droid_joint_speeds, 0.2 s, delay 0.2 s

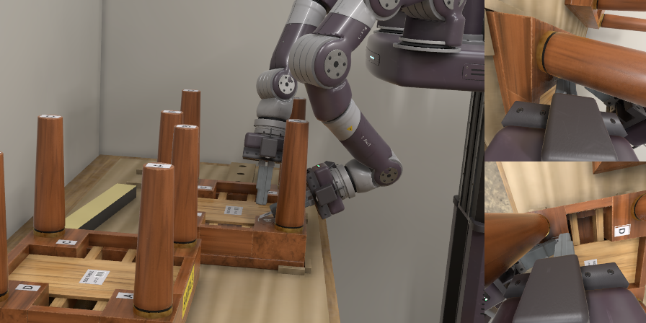R joints -55 85 -8 70 24 17 -58, 361 283 972, 6 30 -95, 100 0 6, 0. L joints 37 93 34 101 -27 -108 64, 329 272 948, 89 13 -43, 44 0 90, 0. Torso joints 961. Base. Camera 342 1794 1391, 4 -97 -22, -100 -5 6

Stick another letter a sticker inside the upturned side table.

[0.00, 0.02, 0.01, -0.03, 0.11, -0.02, -0.11, 1.00, -0.01, 0.00, 0.00, 0.00, 0.01, 0.00, 0.01, 1.00, 0.000, 0.000, 0.000, 0.00]
